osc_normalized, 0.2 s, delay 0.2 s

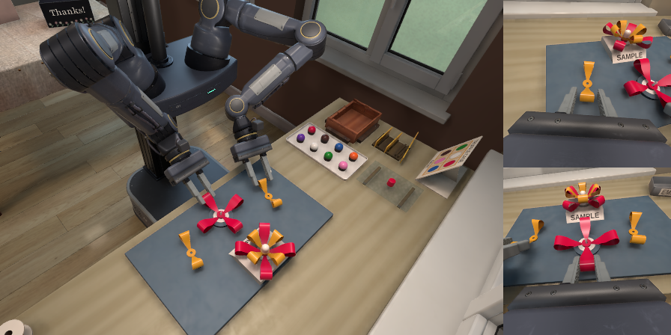R 476 -214 46, 82 0 -57, 0 -100 0, 26. L 537 -52 47, 77 -24 -59, -29 -96 0, 39. Base. Camera 890 -520 738, -44 51 -74, 71 70 7

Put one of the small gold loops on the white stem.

[0.000, 0.000, 0.000, 0.000, 0.000, 0.000, 0.30, 0.000, 0.000, 0.000, 0.000, 0.000, 0.000, 0.59, 0.000, 0.000, 0.000]
